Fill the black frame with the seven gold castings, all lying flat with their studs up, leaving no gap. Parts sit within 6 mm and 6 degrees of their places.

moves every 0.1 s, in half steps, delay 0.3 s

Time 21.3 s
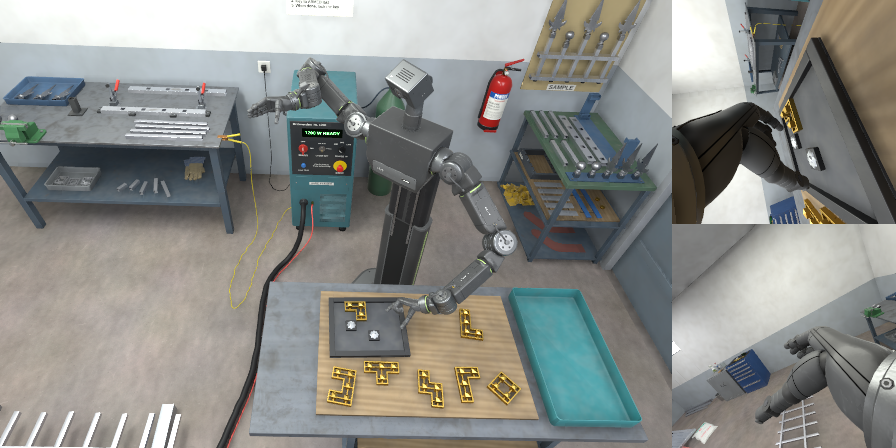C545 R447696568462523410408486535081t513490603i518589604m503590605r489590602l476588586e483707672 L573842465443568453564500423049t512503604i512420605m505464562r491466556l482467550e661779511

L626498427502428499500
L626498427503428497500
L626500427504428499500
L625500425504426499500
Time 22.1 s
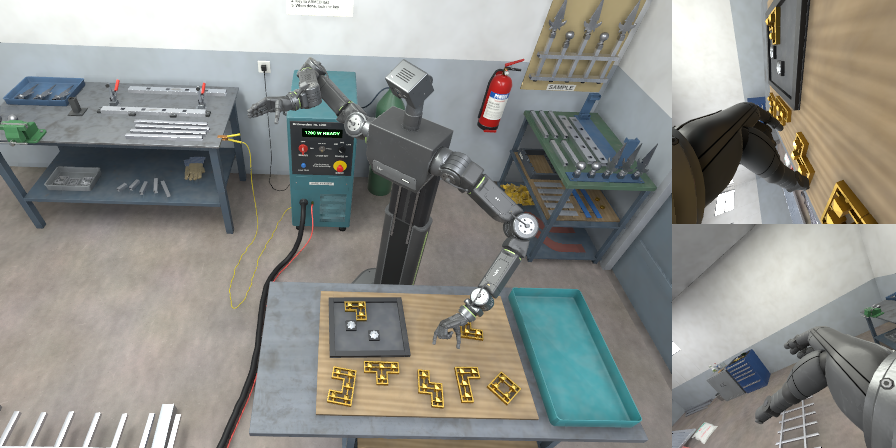C545 R447696568462523410408486536081t513490603i518589604m503590605r489590602l476588586e483707671 L616842439496572430600500494049t512503604i512420605m505464562r491466556l482467550e675767517

L625502423503426501500
L619504425503430501500
L607506434503438501500
L586514446503452501500
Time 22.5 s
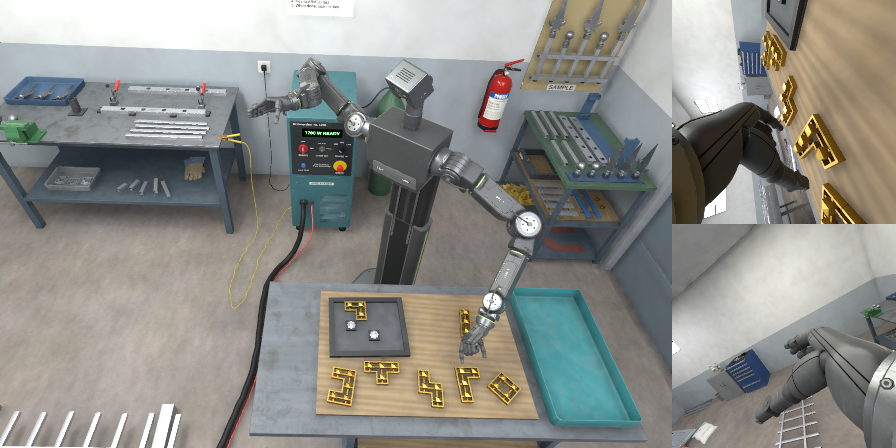C545 R447696568462523410408486536081t513490603i518589604m503590605r489590602l476588586e483707671 L637843427523573436594500534049t512503604i512420605m505464562r491466556l482467550e674764514

L562526461502464499500
L538530477502478499500
L518522491500488500500
hold
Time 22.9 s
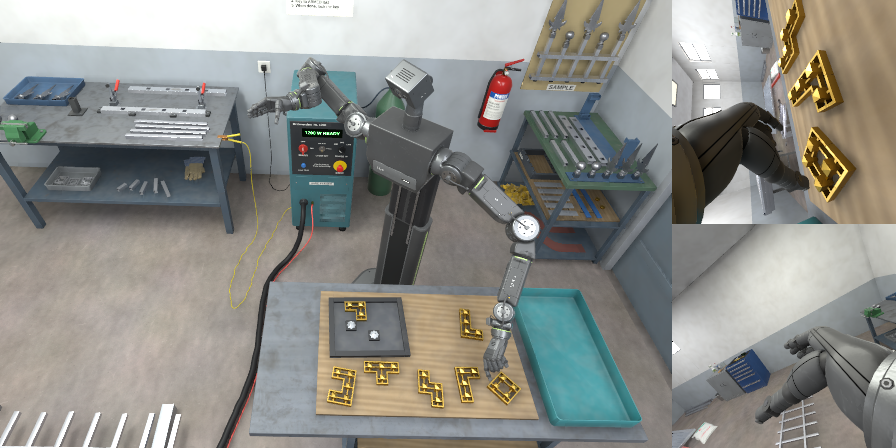C545 R447696568462523410408486536081t513490603i518589604m503590605r489590602l476588586e483707671 L654846416541575448578500562049t512503604i512420605m505464562r491466556l482467550e670764508

hold
hold
hold
hold
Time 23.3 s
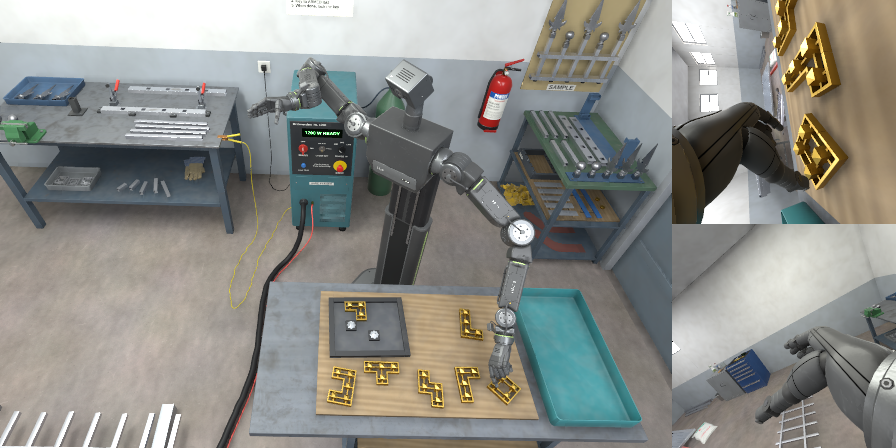C545 R447696568462523410408486536081t513490603i518589604m503590605r489590602l476588586e483707671 L656848416543574449576500565049t512503604i512420605m505464562r491466556l482467550e668767508

L498514501
L498526501t501497500i501502500
L498534501t501496501i501505501l500500499
L501532502t501489501i501511501m500500498r500500498l501500498
L501524502t500496500i500505500m500499500r501500500l501500500
L501518504m500500501r500500501
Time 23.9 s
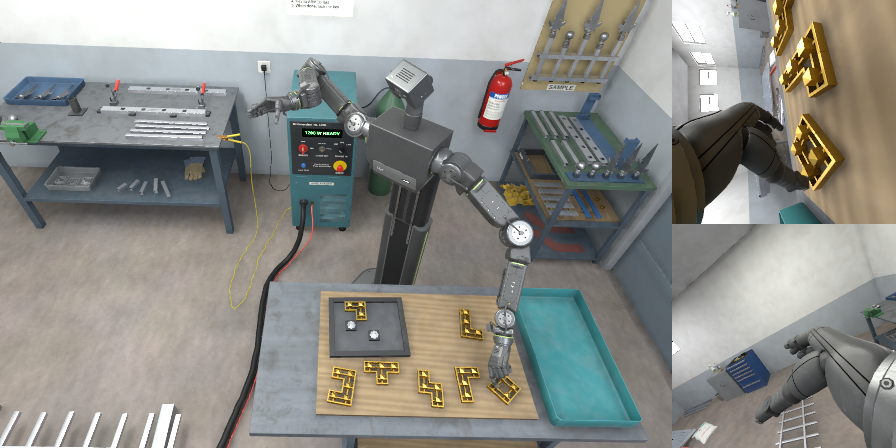C545 R447696568462523410408486536081t513490603i518589604m503590605r489590602l476588586e483707671 L655851415543575449576500565046t512501605i513421605m505464562r491466556l482467550e666771508

Li500501500r500500501l500500501
Lt500491500i500510500m500500499r500500498l500499499
Lt501482500i501519499m500500497l500500498
Lt501479499i501521498r500500497
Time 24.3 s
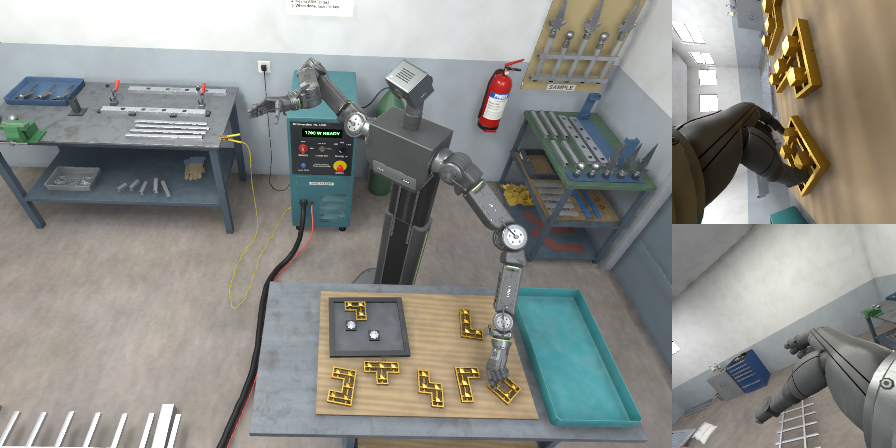C545 R447696568462523410408486536081t513490603i518589604m503590605r489590602l476588586e483707671 L655855415543575449576500565039t513496605i513427605m505463562r492466556l483467550e663775509

Lt501477497i502522496m500500497l500500498
Lm500500497r500500498l501500498
L499496503496500495500r500500498
L497490503487500488500t502477497m500500497r500500498l500500498
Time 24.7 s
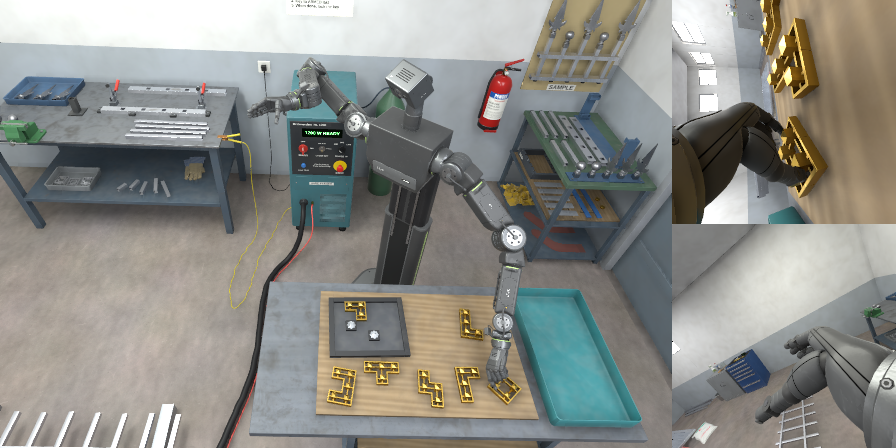C545 R447696568462523410408486536081t513490603i518589604m503590605r489590602l476588586e483707671 L655855415543575449576500565036t512495605i512430606m505464560r492466553l482467548e663775509

L497478503480500482500e513510523
L500462504478500481500m500500498r500500498l500500498e521500522
L493448505482500486500m500500498r500500498e528478511
L480442510488502492500e530458501
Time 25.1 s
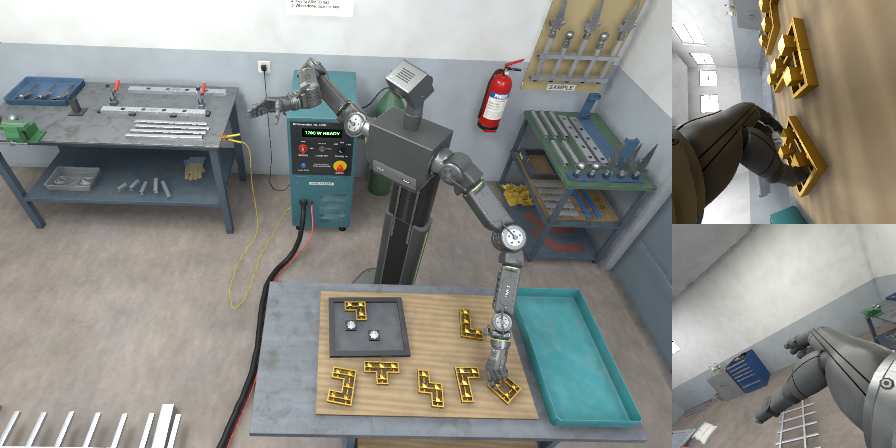C545 R447696568462524410408486536081t513490603i518589604m503590605r489590602l476588586e483707671 L655855415546571447576500565035t513494605i513430605m505463556r492467551l482467546e664776511

L456446519494506496500e529450493
L431458526497510499500t500478498m500499499r499499499l500499499
L405472536500514500500
L381482543500518500500
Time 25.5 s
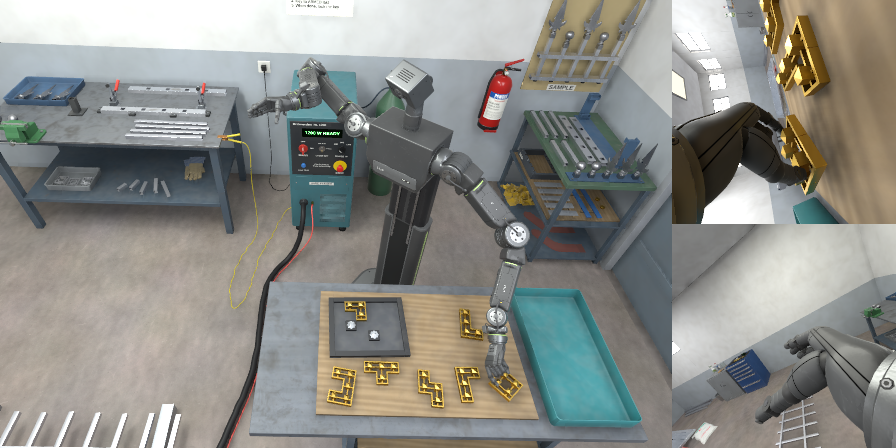C545 R447696568462523410408486536081t513490603i518589604m503590605r489590602l476588586e483707671 L653847416551562440576500565035t514494605i513430605m505463554r492467549l482467544e669771512

L366488548500522500500
L357492552500522500500t499477497r500499499l500499499
L355496553500522500500
L355496553500522500500
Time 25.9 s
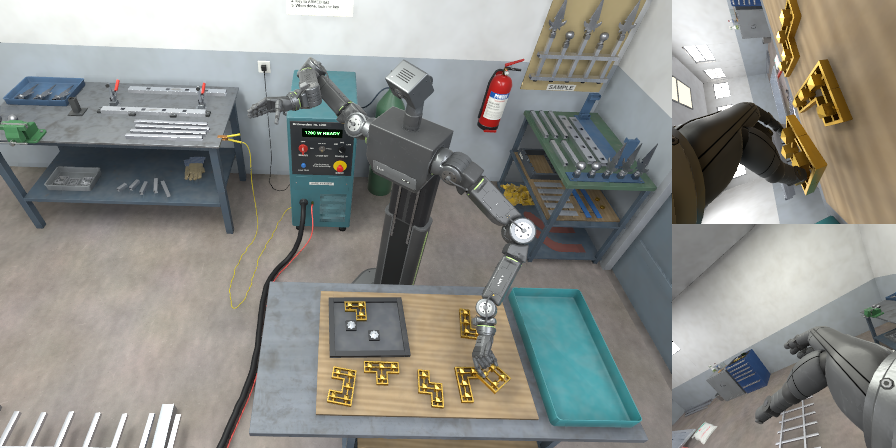C545 R447696568462523410408486536081t513490603i518589604m503590605r489590602l476588586e483707671 L638842421546561436581500558036t513495605i513430605m505462553r491466548l482466544e670768511

L355496553500522500500
L355496553501524502500e458540490
L355496551501524502500e451542489
L356498550499522503500e444544489
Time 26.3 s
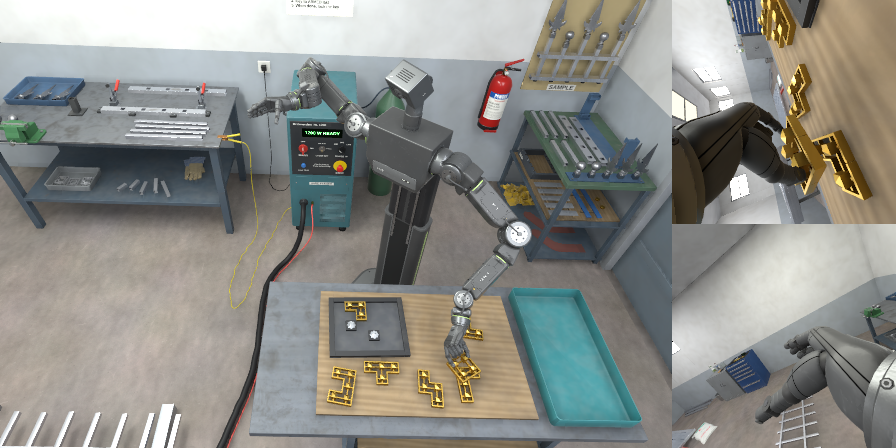C545 R447696568462524411408486536081t513490603i518589604m503590605r489590602l476588586e483707671 L613842429538561431588499548036t512495605i513430605m505462553r491465547l482465543e665774510

L356498550498522501500
L357498552500522500500
L357498552500522500500
L356498550501522502500
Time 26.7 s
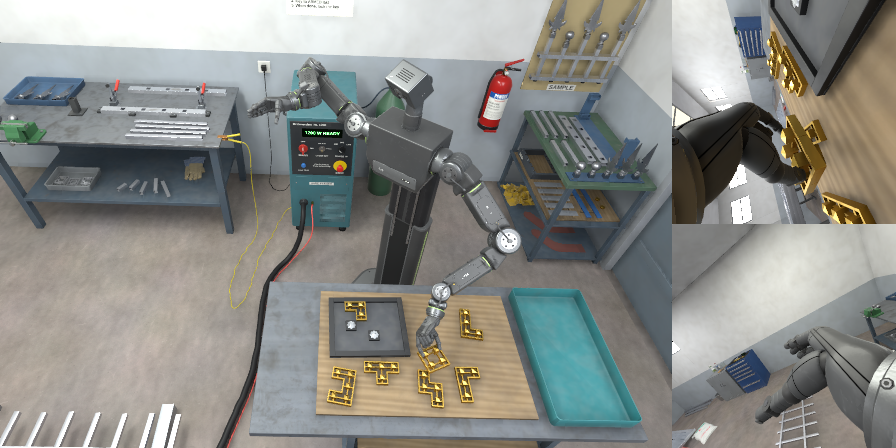C545 R447696568462523411408486536081t513490603i518589604m503590605r489590602l476588586e483707671 L589842437529562427593500536036t512495605i513430605m505462553r491465547l482465543e656781509

L356498550501522502500
L355498551500524500500
L355498553500524500500
L357498552500524500500
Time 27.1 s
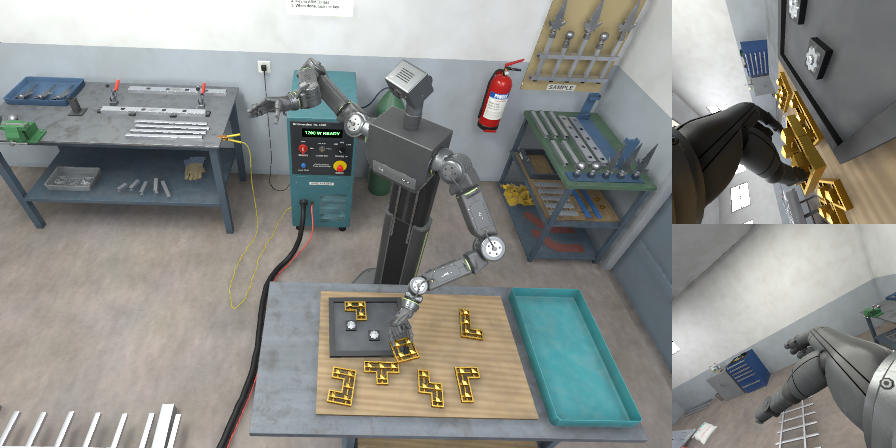C545 R447696568462523411408486536081t513490603i518589604m503590605r489590602l476588586e483707672 L565842445520562424597500525036t512494605i513430605m505462553r491465547l482465543e644789508

L366500548501522502500e403520498
L381502543501518502500e410514500
L406510534501514502500e424512503
L433518525500512500500e441512507
